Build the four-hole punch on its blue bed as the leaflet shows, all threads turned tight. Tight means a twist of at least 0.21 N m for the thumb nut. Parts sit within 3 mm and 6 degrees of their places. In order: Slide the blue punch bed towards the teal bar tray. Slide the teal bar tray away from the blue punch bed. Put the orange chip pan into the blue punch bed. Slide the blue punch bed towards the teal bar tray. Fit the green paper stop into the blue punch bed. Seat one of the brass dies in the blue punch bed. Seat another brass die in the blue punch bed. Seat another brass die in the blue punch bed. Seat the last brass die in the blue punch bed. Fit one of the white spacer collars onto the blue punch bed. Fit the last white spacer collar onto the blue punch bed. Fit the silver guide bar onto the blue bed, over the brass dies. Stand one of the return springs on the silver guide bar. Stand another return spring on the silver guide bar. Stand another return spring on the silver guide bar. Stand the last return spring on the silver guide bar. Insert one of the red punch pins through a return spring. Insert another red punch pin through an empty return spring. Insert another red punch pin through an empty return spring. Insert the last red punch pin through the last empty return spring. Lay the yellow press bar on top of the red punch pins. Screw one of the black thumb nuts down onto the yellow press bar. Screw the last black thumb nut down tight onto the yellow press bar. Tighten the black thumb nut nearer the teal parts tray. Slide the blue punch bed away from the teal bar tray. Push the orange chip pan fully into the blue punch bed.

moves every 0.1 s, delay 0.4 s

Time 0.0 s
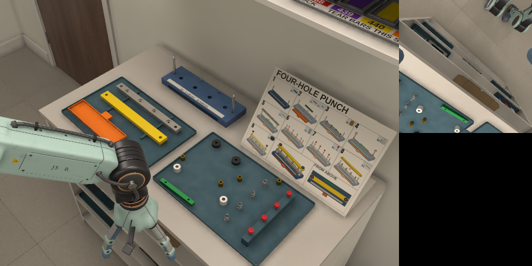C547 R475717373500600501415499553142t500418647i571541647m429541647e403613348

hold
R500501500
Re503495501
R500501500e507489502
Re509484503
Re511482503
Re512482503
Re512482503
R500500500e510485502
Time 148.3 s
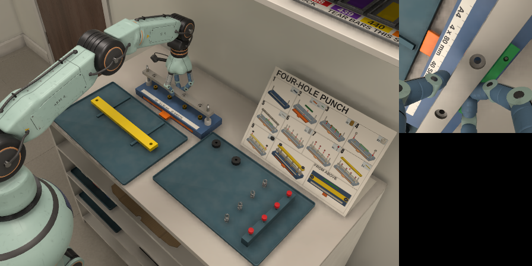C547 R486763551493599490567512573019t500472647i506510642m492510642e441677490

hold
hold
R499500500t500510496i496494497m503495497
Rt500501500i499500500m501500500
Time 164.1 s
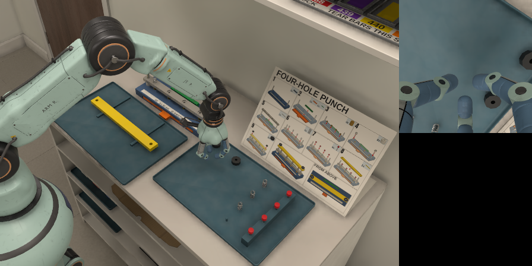C547 R519763469498600502572500570021t500481646i516509647m484509646e459642446

R525503455
R522506460499499500500
R514511474
R506514487499499499500
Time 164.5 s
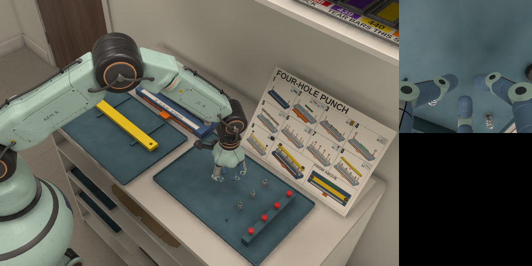C547 R531764449499600501569500572021t500481646i516509647m484509646e465646435

R502510496
hold
hold
hold
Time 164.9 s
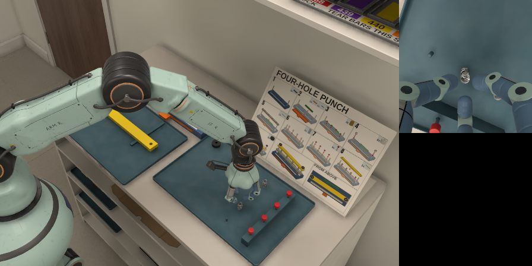C547 R537769436499600500568500573021t500481646i516509647m484509646e470653429

R502508501
R503516502
R502518502
R501514501
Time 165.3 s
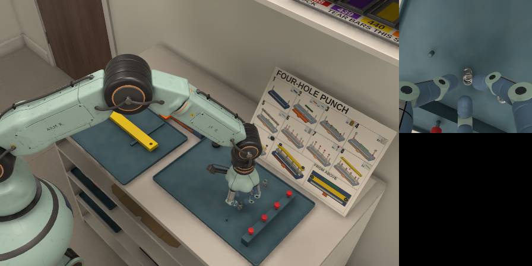C547 R537770436500600500568500573021t500481646i516509647m484509646e470653429

R500509501
hold
hold
Rt500505500i495498500m504498500
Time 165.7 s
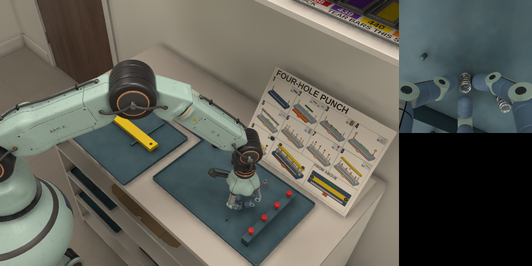C547 R538776437500600500568500573021t500481646i516509647m484509646e472658429

hold
Rt500505500i495497500m504498500
Rt500505500i495497500m504498500
Rt500503500i497498500m504498500
Rt500502498i496498497m504498498
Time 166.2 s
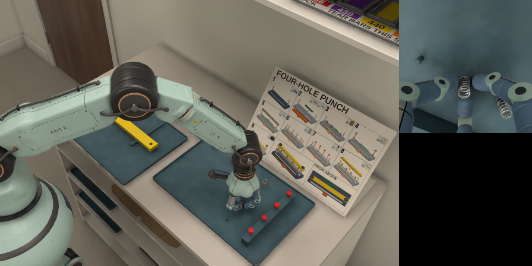C547 R538777437500600500568500573016t500484647i514508647m485508646e472659430

Rt500505496i492495494m508496495
Rt500509495i488493492m511494493
Ri489494494
hold
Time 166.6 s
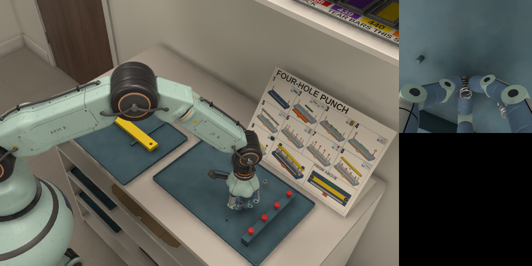C547 R538777437500600500568500573010t500487647i511506648m488507647e472659430

hold
R500489500
R498479502
R493479513
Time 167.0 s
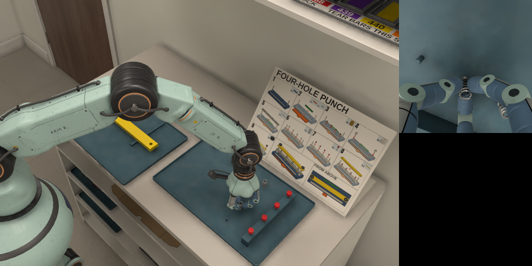C547 R538777437500600500568500573008t500488646i510505646m489506646e472659430

R487485527
R482490538
R478492544
R477493546
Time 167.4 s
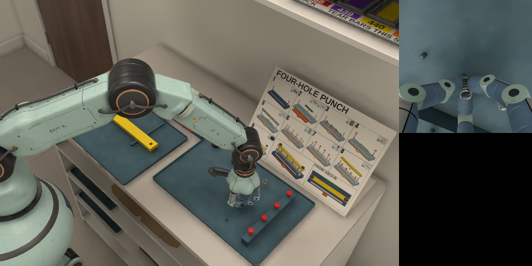C547 R538773437500600500568500573008t500488646i510505646m489506646e471655430

R477493546
R478493546
R477493546t500507497i489496494m510494494
R477492546
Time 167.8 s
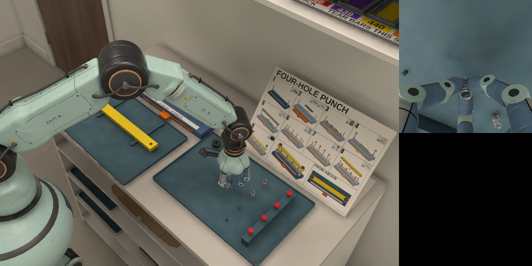C547 R529767455500600500568500573008t500488646i510505646m489506646e464647441

R477492546
R478493545
R478493546
R477493547
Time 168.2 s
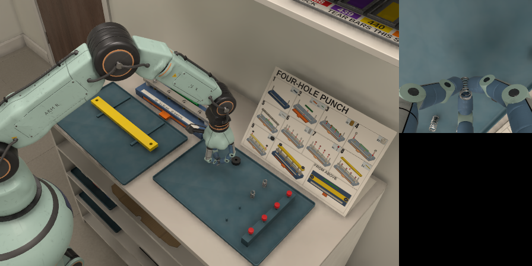C547 R519764476500600500568500573008t500488646i510506646m489506646e458644451

R477494545
R477495546
R477495547
R477495547
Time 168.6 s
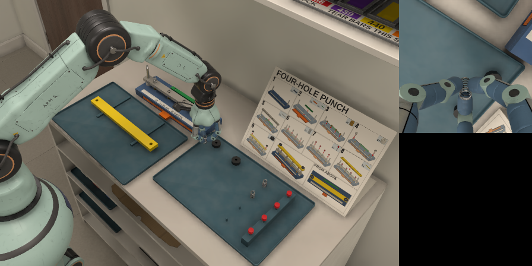C547 R510761494500600500568500573008t500488646i510506646m488506646e453643459

R477495546
R477496545
R477495545
R477495546
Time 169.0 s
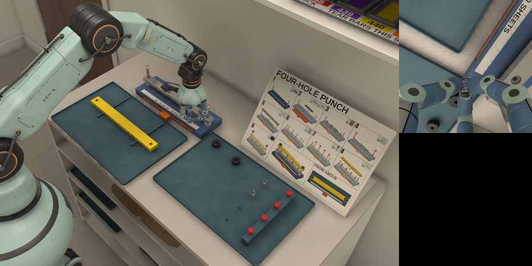C547 R499758514500600499568500573008t500488646i510506646m488506646e446644468

R477494547
R479496543
R481498538
R488506524
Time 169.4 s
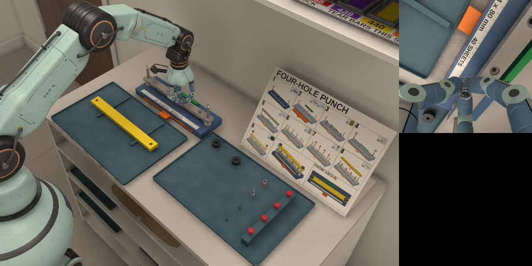C547 R489756534500600499568501573008t500488646i510506646m488506646e440649478

R495512511
R498509504
R500503501
hold
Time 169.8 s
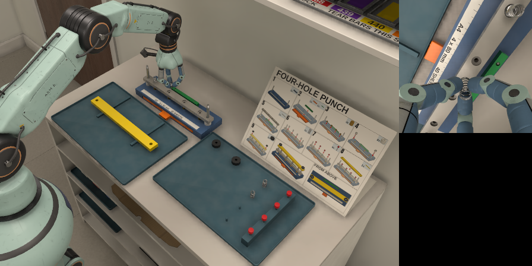C547 R479754553500600499568501573008t500488646i510506646m488506646e435657487

hold
R499509500501500497500
R498516500502500495500
R498512500
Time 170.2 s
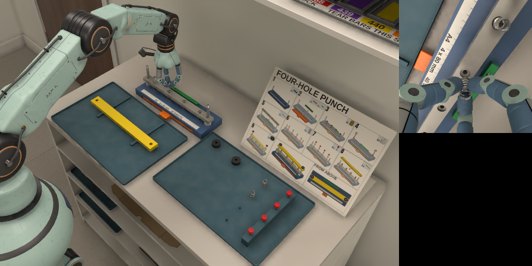C547 R478758556499600500568501573008t500488646i510506646m488506646e435661489

R499503500501500498500
R500500500
R500500500500500500500
hold
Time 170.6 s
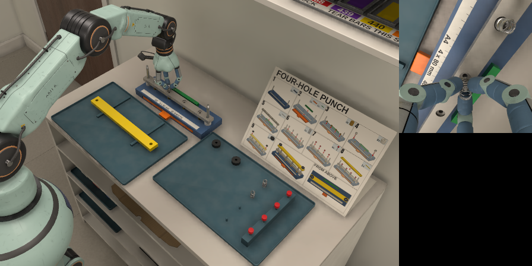C547 R477762556504600501568497573008t500488646i510506646m488506646e434660490

hold
hold
R501500500
hold
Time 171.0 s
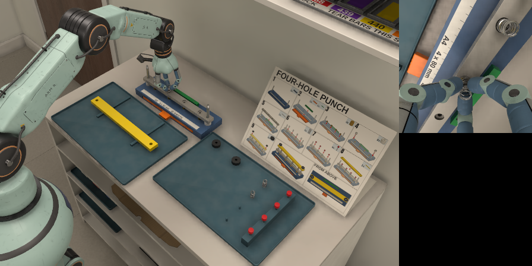C547 R477762556505600502568496573008t500488646i510506646m488506646e434660489

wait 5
R499500500
hold
R499501500t500508496i490495495m510493494
R500503500
R500505500
R500500500
hold
hold
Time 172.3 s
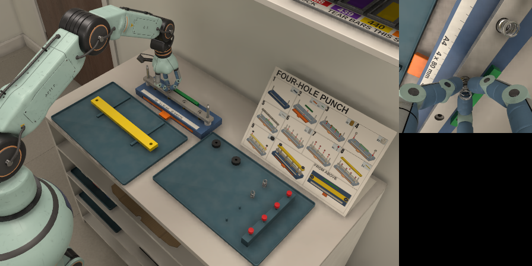C547 R477763556505600502568496573008t500488646i510506646m488506646e434660490

hold
hold
Ri491495495m511494493
hold
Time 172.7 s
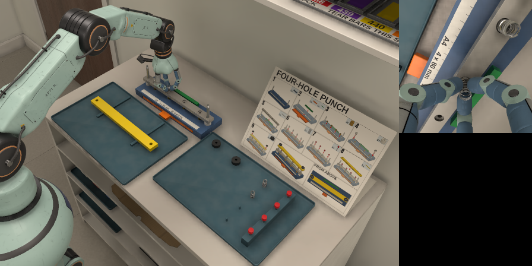C547 R477763556505600502568496573008t500488646i509506646m488506646e434660490

hold
R501499499499500500500
R501498499
hold
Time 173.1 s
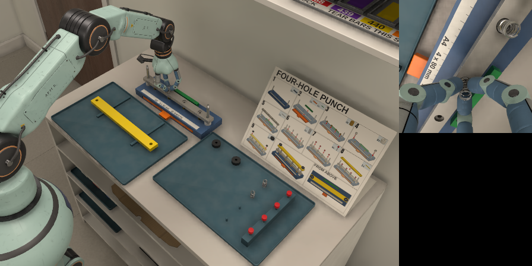C547 R477763556505600502568496573008t500488646i510506646m488506646e434660490

hold
hold
R500500501
R499500501
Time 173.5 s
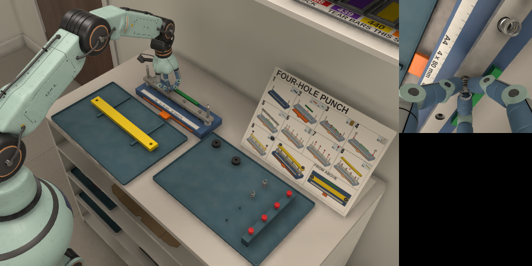C547 R477762556505600501568496573008t500488646i510506646m488506645e434660490

R499500501
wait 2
Rm511495494
R500503500
R500505500
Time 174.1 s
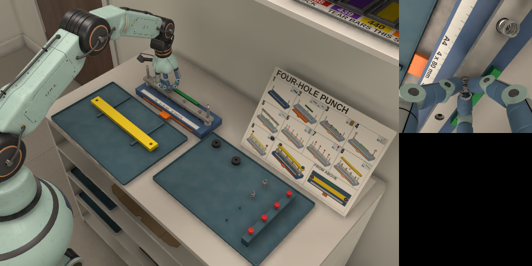C547 R477762556505600501568496573008t500488646i510506646m488506645e434660490

R500505500
hold
hold
R500501500t500505498i493497497m507496497
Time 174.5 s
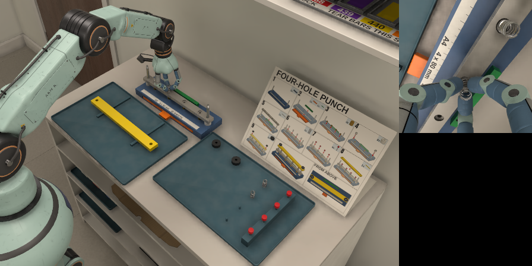C547 R477763556505600501568496573008t500488646i510506646m489506645e434661490

Rt500501499i498499499m502499499
Rt500498500i501501500m499501500
Rt500496500i503502500m497502500
Ri503502500
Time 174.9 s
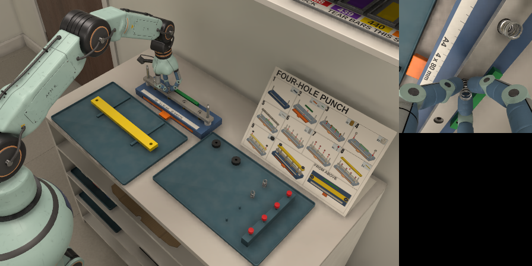C547 R477764556505600501568496573008t500488646i510506646m488507646e434661490

hold
Rt500498500i503502500
hold
Ri502501500
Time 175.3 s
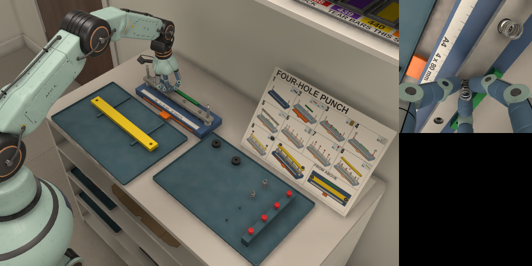C547 R477764556505600501568496573015t500484646i512507646m486508646e434661490

Rt500499500
Rm499501500
hold
Rt500499501
R500497500m500500501
R501488499
R503482493
R511487479
R519494466
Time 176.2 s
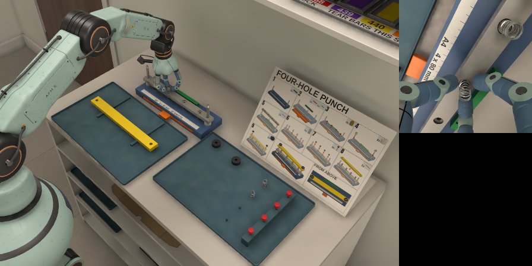C547 R477764556505600501568496573021t500481647i516509646m484509646e434661490

R524499458500500501500
R526501454
R527502453
R528501453499500501500
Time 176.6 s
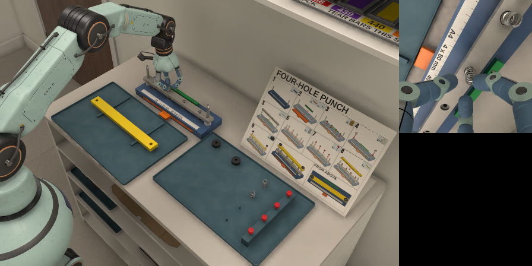C547 R479759552505600501568496573021t500481647i516509646m484509647e434656487

R528501453
R529502453
R529502455
R529502454499501501500
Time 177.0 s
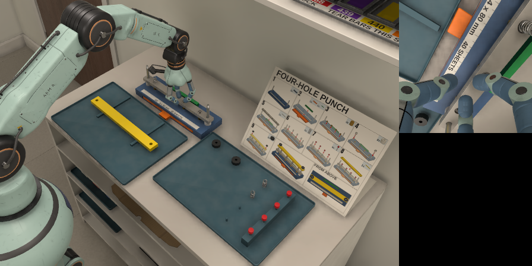C547 R491759533504600501568496573021t500481647i516509646m484509647e441648477

R529503455
R530504454
R529504455
R530504456
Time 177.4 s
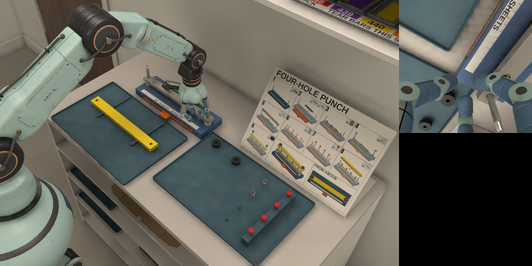C547 R504759512503600501568497573021t500481647i516509646m484509647e448645467

R531505455500500501500
R530505455
R530505456499500500500
R530505457499500500500
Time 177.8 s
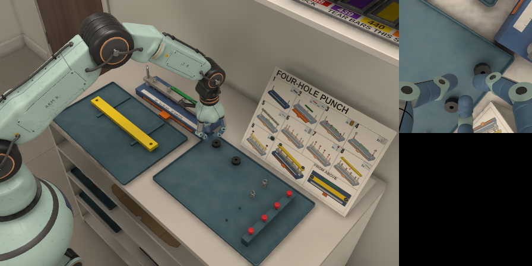C547 R518761490502600501569498573021t500481647i516509646m484509647e457646455

R529505457
R530505456
R529505457499500500500
R525507464
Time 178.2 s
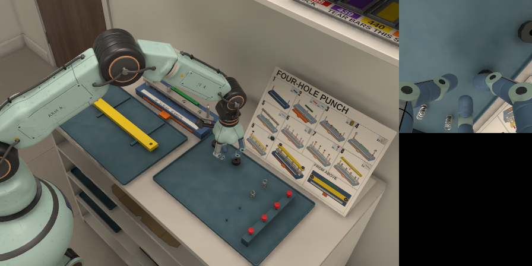C547 R531763472501600501569499573021t500481647i516509646m484509647e463650447

R515512478500500500500
R506514490
R502509498
hold
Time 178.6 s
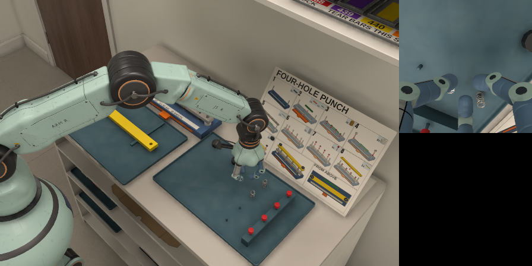C547 R545766451500600500569500573021t500481647i516509646m484509647e472661435

hold
R500508501
R501516502
R501518502
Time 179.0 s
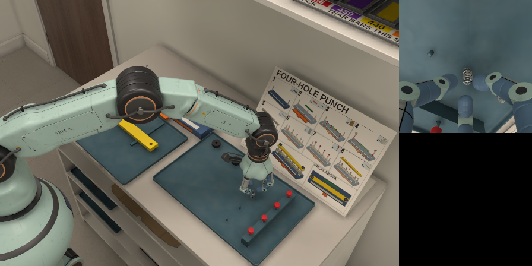C547 R548770447500600500568500573021t500481647i516509646m484509647e474665434

R501513501
R500508500
hold
hold
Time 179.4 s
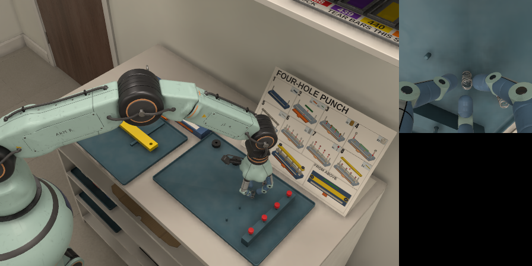C547 R549774448500600500568500573021t500481647i516509646m484509647e475669434

Rt500506500i496498500m505497500
hold
Rt500506499i496498500m505497499
Rt500506500i496497500m505497500
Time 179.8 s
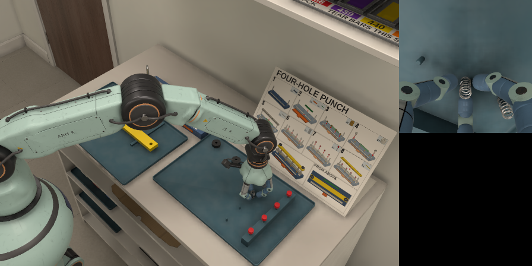C547 R549777448500600500568500573021t500481647i516509646m484509647e475670434

Rt500501499i499499499m502499499
Rt500504498i495497497m506496497
Rt500507495i491495494m510494493
Rt500509496i489494494m512493493
